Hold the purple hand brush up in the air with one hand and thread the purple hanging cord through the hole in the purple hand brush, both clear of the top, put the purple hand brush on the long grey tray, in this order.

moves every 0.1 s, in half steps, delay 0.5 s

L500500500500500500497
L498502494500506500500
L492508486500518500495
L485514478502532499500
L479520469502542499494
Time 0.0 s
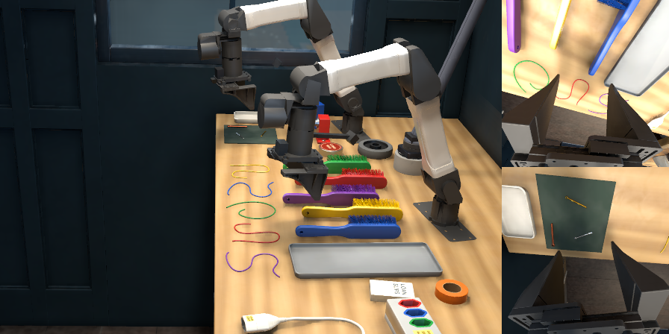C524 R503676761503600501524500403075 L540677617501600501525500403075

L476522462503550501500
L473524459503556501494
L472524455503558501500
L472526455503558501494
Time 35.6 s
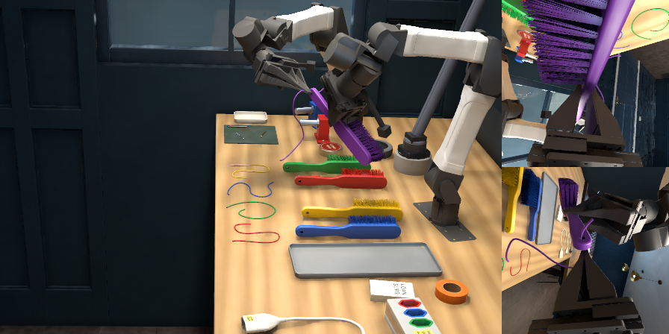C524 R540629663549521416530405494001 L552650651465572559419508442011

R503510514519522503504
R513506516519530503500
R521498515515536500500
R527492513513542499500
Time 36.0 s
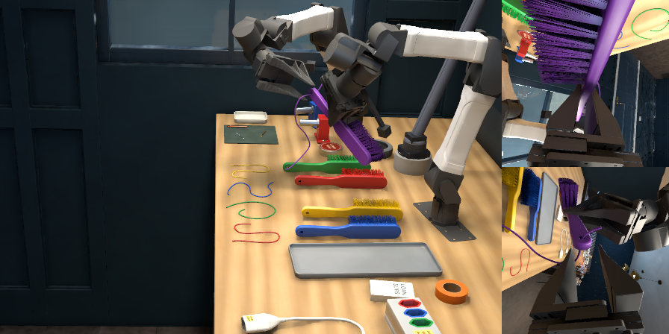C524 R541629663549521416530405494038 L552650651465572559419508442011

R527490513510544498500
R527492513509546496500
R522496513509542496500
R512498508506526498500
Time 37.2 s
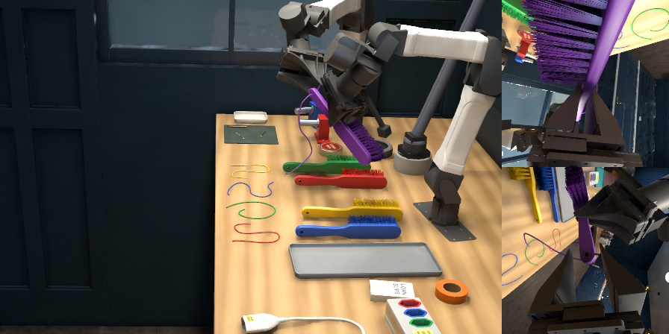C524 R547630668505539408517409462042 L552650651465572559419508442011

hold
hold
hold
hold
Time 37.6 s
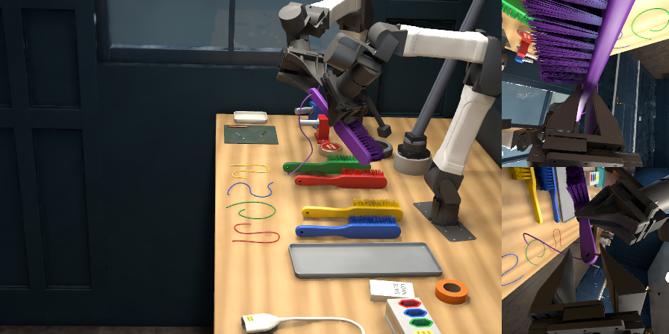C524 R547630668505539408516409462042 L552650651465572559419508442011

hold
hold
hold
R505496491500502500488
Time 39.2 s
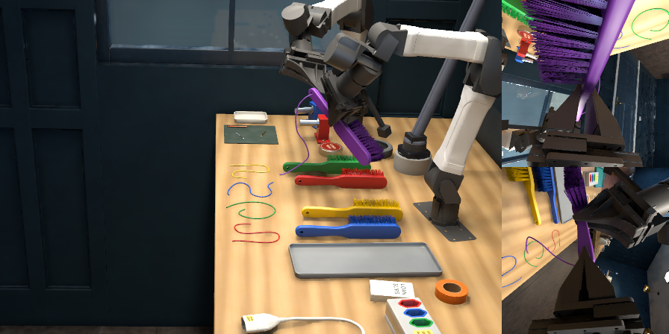C524 R549630667505539408517409462000 L552650651465572560419508442011

hold
hold
hold
hold
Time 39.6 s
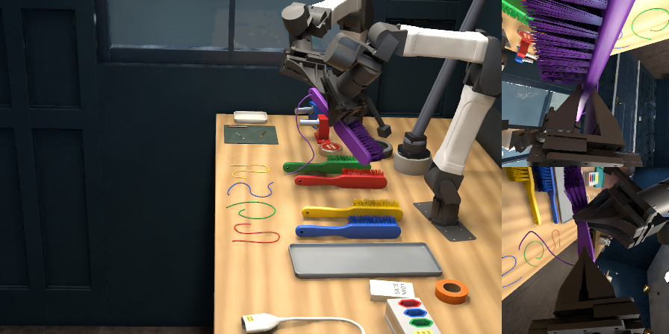C524 R549630667505539408517409462000 L552650651465572560419508442011

R512500508509502507500
R524500523517502517500
R535498540530502527500
R539494549538502537500
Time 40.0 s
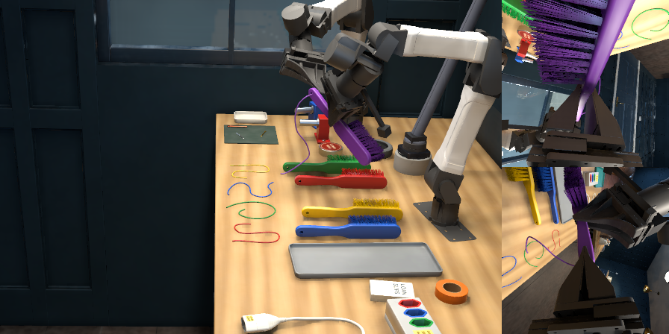C524 R549630667505539408517409462000 L552650651465572560419508442011

R540488553545502543500
R541488555545502544500
R540488557545502544500
R536494554547502544513
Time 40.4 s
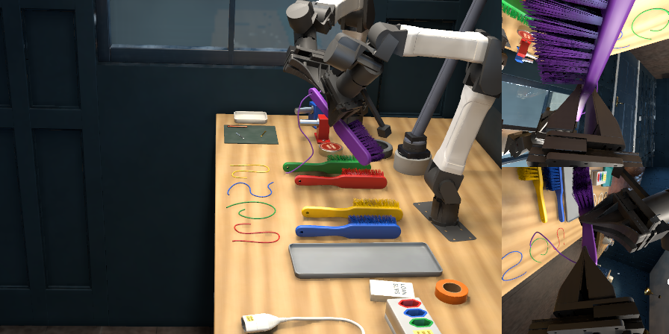C524 R551631669501547411522413455000 L552650651465572559419508442011

R532498548542502537500
R527498537533500530535
R519496527520500518500
R514488518506500509510
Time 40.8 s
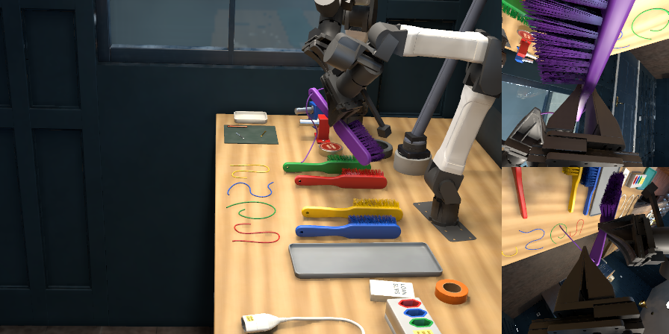C524 R560629680482570431543442430000 L552650651465572560419508442011

R516472524497498503500
R520456529493498503500
R516462524
hold
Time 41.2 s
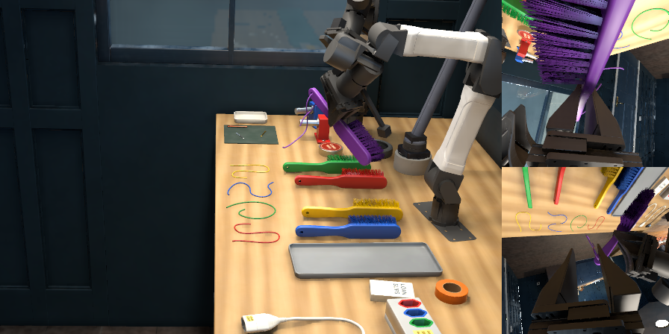C524 R565629687467579447551468420039 L552650651465572559419508442011

hold
hold
hold
hold
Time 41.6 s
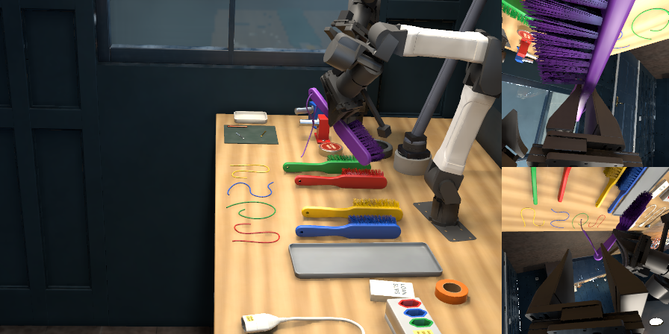C524 R568624691466577446552468421045 L552650651465572559419508442011

hold
hold
hold
hold
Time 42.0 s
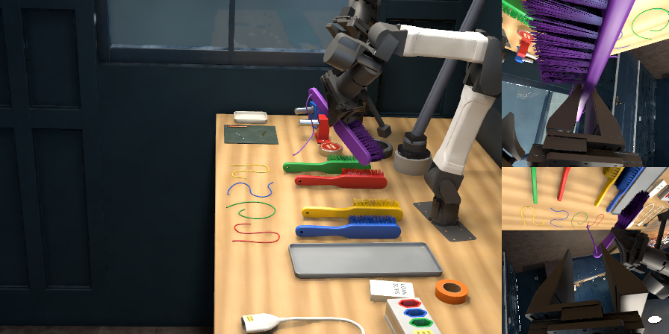C524 R568623692466577446553468421045 L552650651465572560419508442011

hold
hold
hold
hold
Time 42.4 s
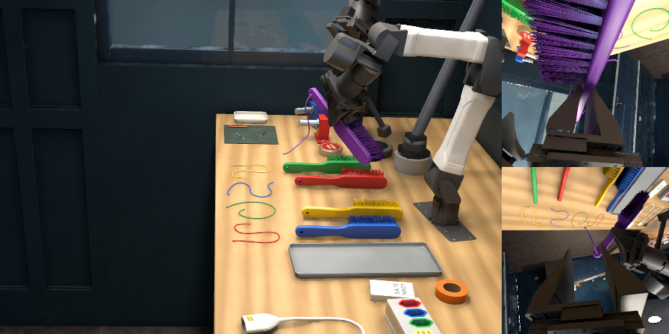C524 R568623692466577446553468421045 L552650651465572560419508442011

hold
hold
hold
hold
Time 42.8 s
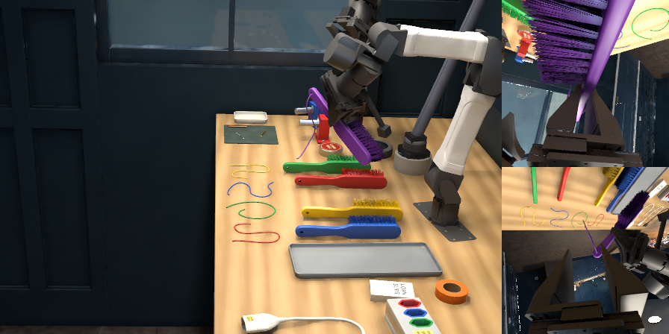C524 R568623692466577446553468421045 L552650651465572560419508442011

hold
hold
hold
hold
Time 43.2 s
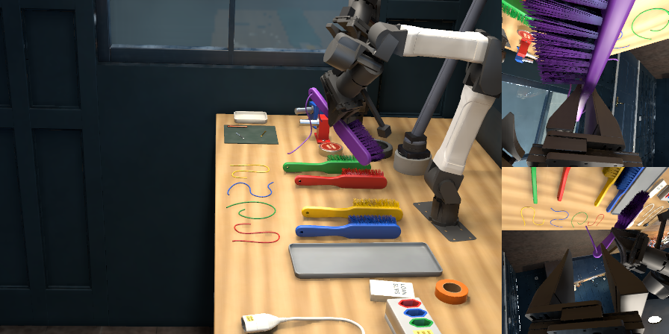C524 R568623692466577446553468421045 L552650651465572560419508442011

hold
hold
hold
hold
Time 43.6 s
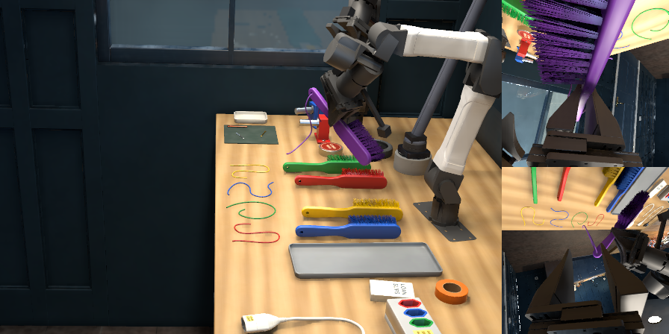C524 R568623692466577446553468421045 L552650651465572560419508442011

hold
hold
hold
hold
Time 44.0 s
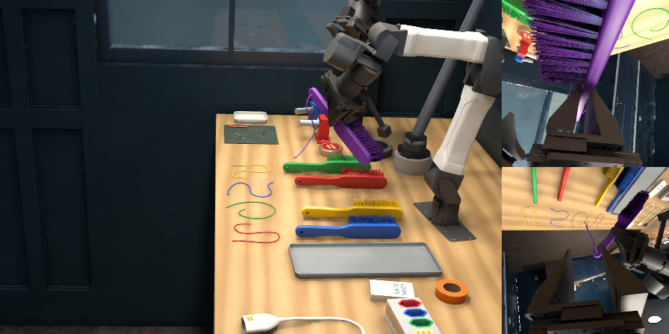C524 R568623692466577446553468421045 L552650651465572560419508442011

hold
hold
L498496477497490499500
L502498450493478494500
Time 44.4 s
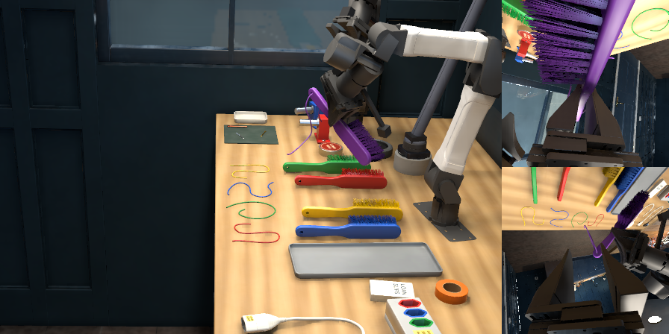C524 R568623692466577446553468421045 L552650651465572560419508442011

L508502415489464489500
L514506394487456484500
L518510377484448481500
L522512369484446481500
L521516367484446481500
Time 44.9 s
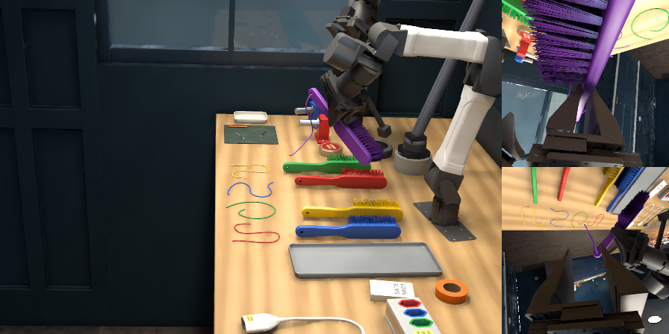C524 R568623692466577446553468421045 L552650650465573559420509441011

L520522370486446480500
L518534377488450479500
L517546384488454481500
L511560397491462482500
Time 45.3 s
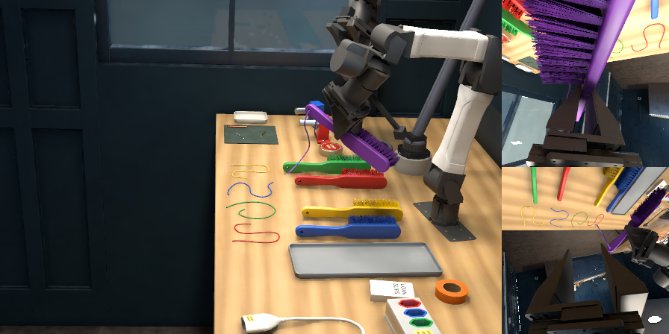C524 R568623692466577446553468421045 L554652632459581541440510421011

L508574411492468484500
L508588426496476484500
L508596439499480486500
L507594448501484487500
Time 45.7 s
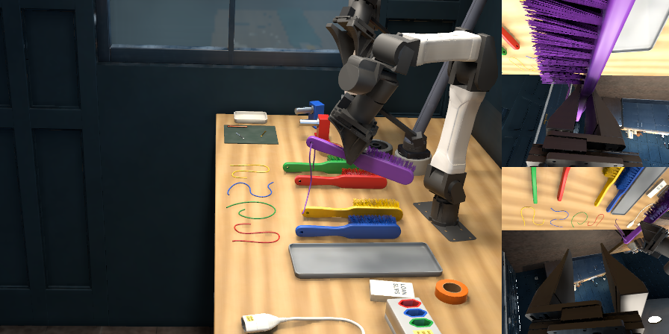C524 R568623692466577446553468421045 L558657608461590519472508404011

L508584456499486487500
L505566464499490492500
L502548473500492494500
L502526482
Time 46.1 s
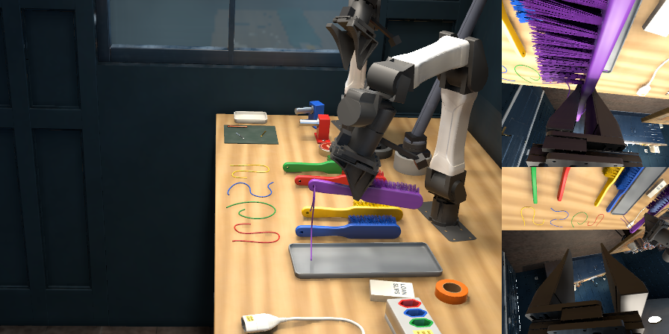C524 R568623692466577446553468421045 L560670591469595506494505400011

hold
hold
L501502497
hold
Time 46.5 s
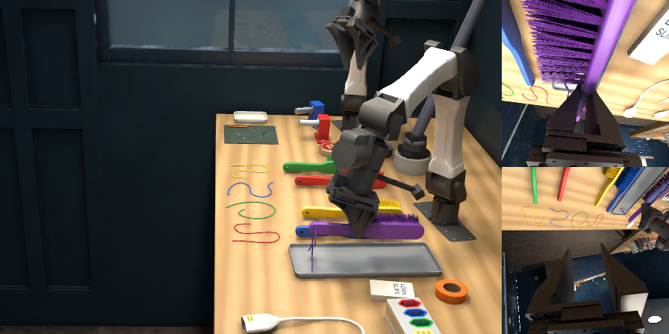C524 R568623692466577446553468421045 L561686582476597504503505400011

hold
hold
hold
L502520499
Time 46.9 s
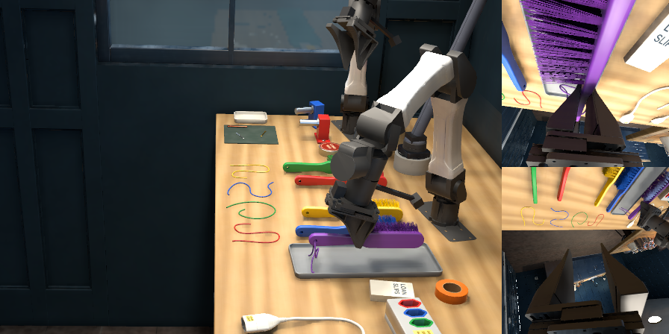C524 R568623692466577446553468421045 L561689580477597504505505400011

L503538501499498498500
L504548499
L503544497499496498500
L500536496499498498500
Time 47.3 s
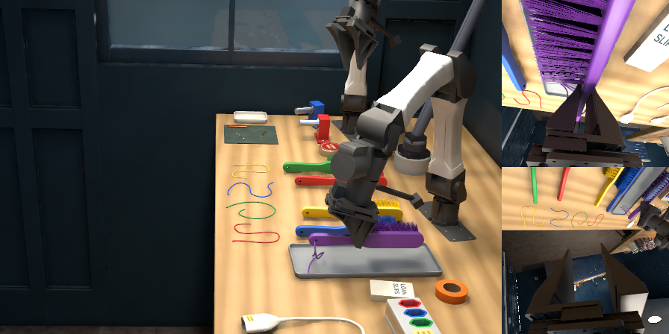C524 R568623692466577446553468421045 L561689580477597504505505400011

L499530498
L501526497
L501522502
L502516499
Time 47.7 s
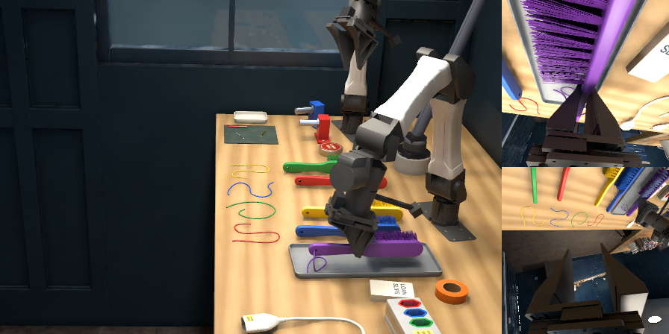C524 R568623692466577446553468421045 L561696580478598504506505400011

hold
L500506500
hold
L501508497500498500526
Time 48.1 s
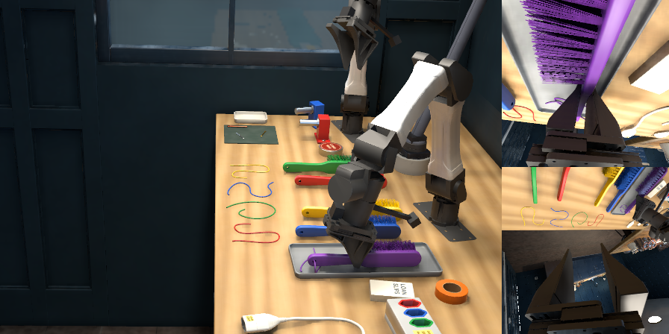C524 R568623692466577446553468421045 L561701580478598504506505400011

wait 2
L504508505501500497500
L504502505501500497504
L505476502
L503444503
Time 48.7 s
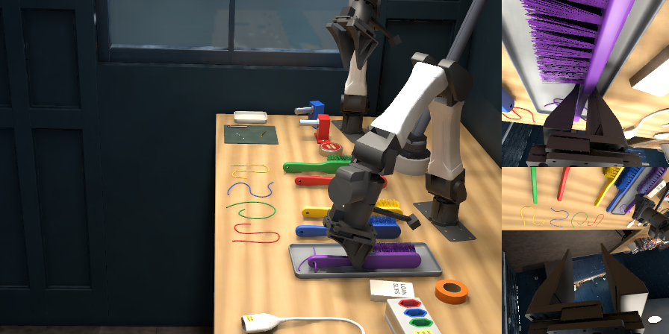C524 R568623692466577446553468421045 L561701580478597503506505400027

L504412505
L509392505498500501504
L514386514
L519392516
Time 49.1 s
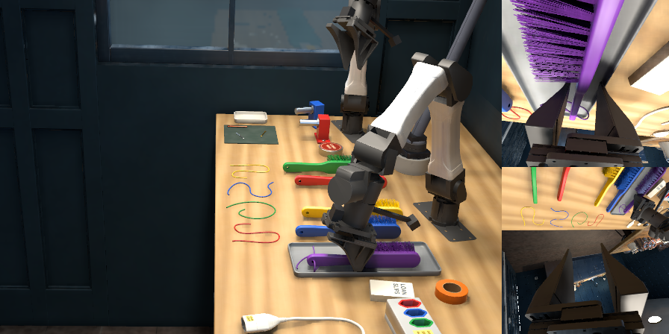C524 R568623692466577446553468421045 L561701580478598503506504400041

L517426515
hold
L503490503500500500500
hold
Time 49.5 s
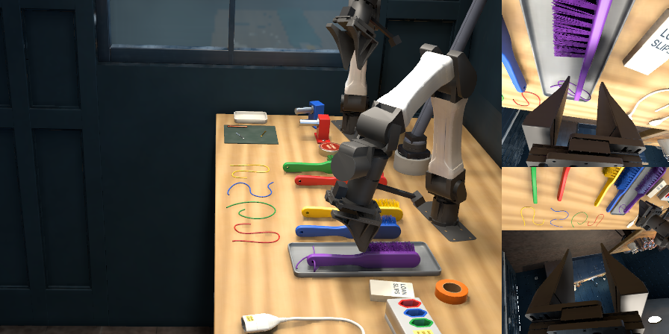C524 R568623692466577446553468421045 L562686581479598504506505400045

hold
hold
hold
hold
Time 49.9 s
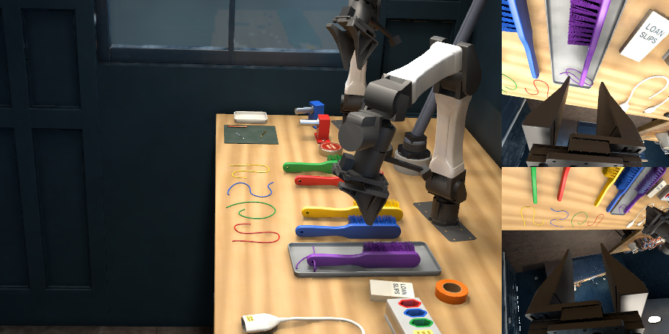C524 R568623692466577446553468421045 L564674584479598504506505400045

hold
hold
hold
hold
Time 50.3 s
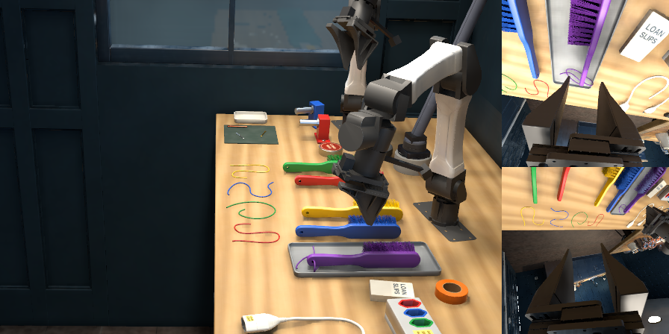C524 R568623692466577446553468421045 L564674584479598504506505400045

hold
hold
hold
hold
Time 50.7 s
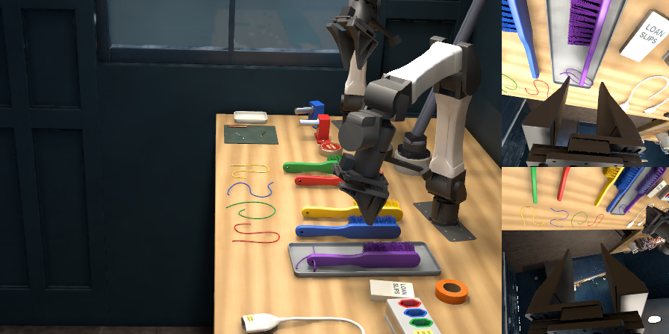C524 R568623692466577446553468421045 L564674584479598504506505400045

done
